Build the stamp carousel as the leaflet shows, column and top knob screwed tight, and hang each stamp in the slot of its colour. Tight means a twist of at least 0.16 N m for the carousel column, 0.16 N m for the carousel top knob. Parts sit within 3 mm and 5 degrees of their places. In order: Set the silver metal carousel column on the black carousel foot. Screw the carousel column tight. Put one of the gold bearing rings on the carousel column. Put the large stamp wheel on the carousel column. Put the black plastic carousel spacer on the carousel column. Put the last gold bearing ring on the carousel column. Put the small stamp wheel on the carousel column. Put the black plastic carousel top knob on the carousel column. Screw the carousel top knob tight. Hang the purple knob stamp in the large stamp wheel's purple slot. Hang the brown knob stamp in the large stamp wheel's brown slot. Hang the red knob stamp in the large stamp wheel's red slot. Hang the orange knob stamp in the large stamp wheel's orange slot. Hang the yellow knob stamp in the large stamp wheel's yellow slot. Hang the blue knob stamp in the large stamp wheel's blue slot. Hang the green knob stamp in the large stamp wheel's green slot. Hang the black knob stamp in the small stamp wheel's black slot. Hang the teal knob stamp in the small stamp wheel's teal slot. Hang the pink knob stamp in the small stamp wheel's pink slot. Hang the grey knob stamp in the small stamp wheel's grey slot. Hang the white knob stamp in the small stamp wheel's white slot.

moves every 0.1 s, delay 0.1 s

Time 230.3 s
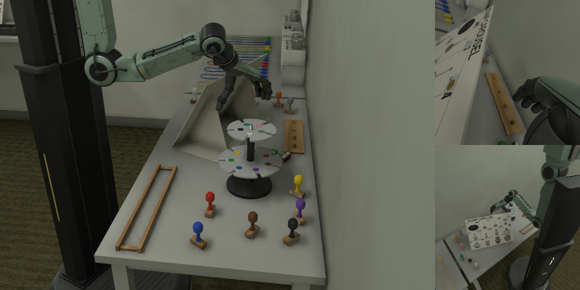C528 R515631568499600503580499560115t520471638i527641639m506642639r484642635e413597558

hold
Ri500500501
Rt500504503i501496504m500497502r499489503
Rt501508507i502494506m501492506r499450503
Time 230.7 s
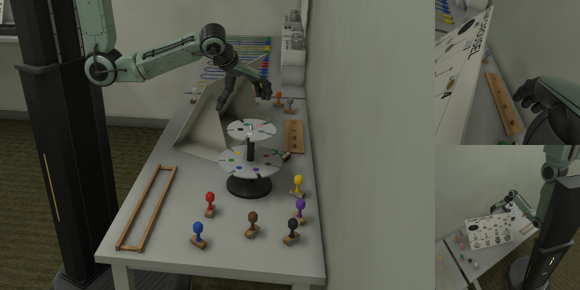C528 R515631568499600503580499560115t520471638i527641639m506642639r484642635e413597558

Rt500513509i503489508m502487509r501416475
Rt500513507i502488507m502487508r503424446
Ri501490505r502460450
Rr502490470
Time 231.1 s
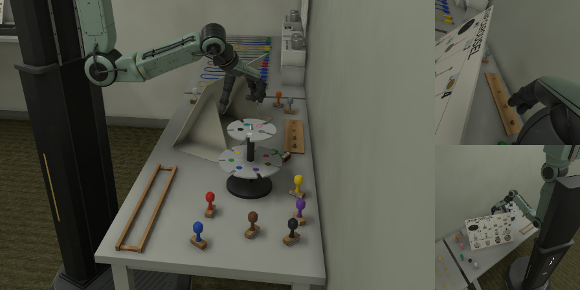C528 R515631568499600503580499560115t520484647i530629648m508628649r485552599e413597558

Rr501499489
hold
R500495505499497500500t500503501i500494501m500496500
R500487515498493500500t500506501i500491501m500493500r500500499
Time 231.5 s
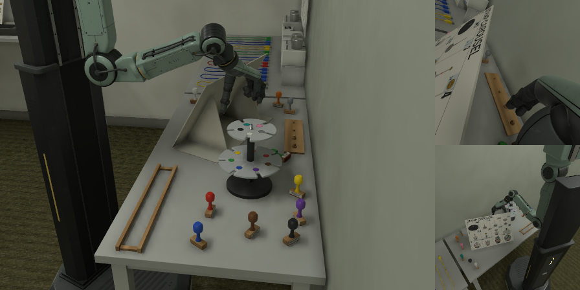C528 R515631568499600503580499560115t520487648i530625649m508626650r487548581e413597558

R501477526496488499500t500509501i500489500m500490500
R502468535494483498500t500511500i500490500m500490500
R502463541493479498500t500511500i500490500m500489500
R502459545494477497500t499511500i500490500m500489500
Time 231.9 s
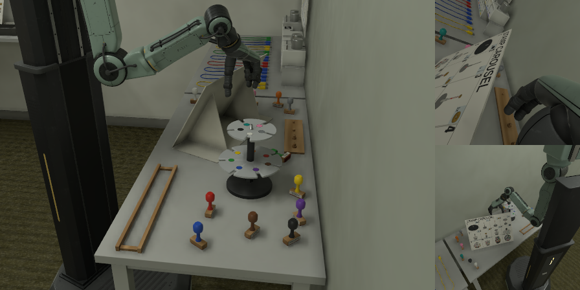C528 R516619581502600495566502575094t520499649i530611650m508614650r487548580e419597558

R501459547495477497500t500510500i500489500m500489500
R500462548495478497500t500511500i500490500m500489500
R498474551496479497500t500510500i500495500m501495500
R494491555499481498500t500503500i500497500m501495500
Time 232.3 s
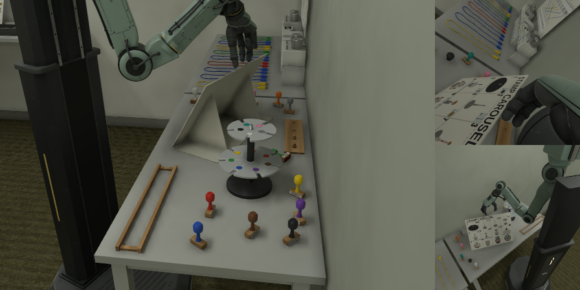C528 R516603601511599488537508593067t520512649i530597650m508600650r487548580e435595562

R490509555501485500500t500503500m500496500
R488524552502490502500i500498500m500498500
R488533549503493503500t500511499i500493499m500495499r500500497
R488536547504494503500t500501500i501500500m500499500r500500499
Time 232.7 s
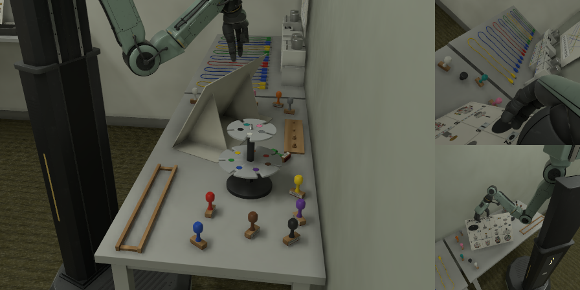C528 R512609625512599489518508598060t520516649i530595650m508596650r487548580e438594569

R487536547504494502500r500500501
R487536547503494502500
R487536547503494503500i500501500m500501500r500500501
R488536548504494503500
